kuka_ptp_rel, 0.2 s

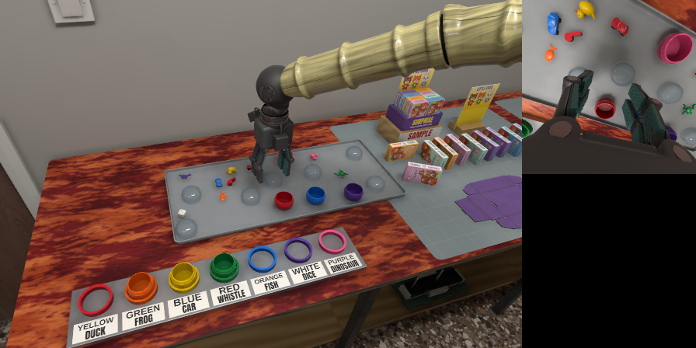R joints 123 21 39 85 -50 -61 37, 848 -130 78, -1 0 -100, 5 -100 0, 61. Torso joints 507. Camera 238 147 647, 70 -29 -66, -35 -94 3

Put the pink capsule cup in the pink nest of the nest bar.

PTP_REL {A1 -2.33, A2 0.48, A3 0.05, A4 -6.17, A5 0.36, A6 -2.46, A7 -3.63}
